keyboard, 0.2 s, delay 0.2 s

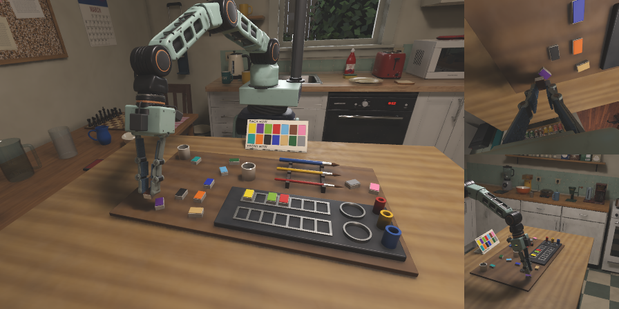R -209 308 469, -10 94 -33, 96 0 -29, 20. Base. Camera 383, -2 45 89, 100 4 0

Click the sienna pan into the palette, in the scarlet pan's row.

> d49 r3 s6 x20
